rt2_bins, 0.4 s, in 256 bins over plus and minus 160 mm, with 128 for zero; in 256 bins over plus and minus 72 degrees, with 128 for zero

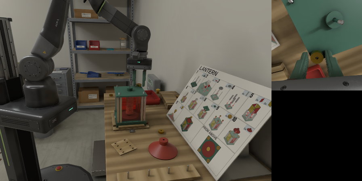R 517 117 170, 0 0 -100, -99 -11 0, 32. Base. Camera 688 -660 406, -22 92 -32, 97 24 3

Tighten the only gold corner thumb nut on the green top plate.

0 128 128 128 128 128 213 180 128 128 128
